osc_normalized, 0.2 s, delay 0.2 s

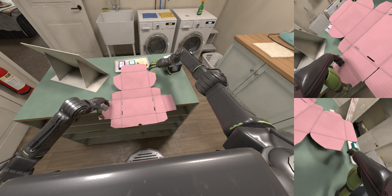R 687 -174 883, 19 2 -98, 36 93 9, 96, tips 15 -36 106, 21 130 107, 4 130 108, -13 131 105, -31 125 83. L 397 216 870, -7 -2 -100, -99 13 7, 69, tips 15 -4 125, 24 -89 125, 6 -87 125, -10 -40 66, -21 -39 59. Base. Head -6 55. Camera 93 -9 1403, 57 -6 -82, -11 -99 0

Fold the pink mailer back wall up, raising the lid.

[-0.010, 0.153, -0.010, 0.000, 0.000, 0.000, -1.00, 0.000, 0.000, 0.000, 0.000, 0.000, 0.000, 0.000, 0.000, 0.000, 0.000, 0.000, 0.000, 0.000, 0.000, 0.000, -0.007, -0.002, -0.015, 0.003, -0.016, 0.000, -0.53, 0.000, 0.000, 0.000, 0.000, 0.000, 0.000, 0.000, 0.000, 0.000, 0.000, 0.000, 0.000, 0.000, 0.000, 0.000, 0.000, 0.000, 0.000, 0.000, 0.000]
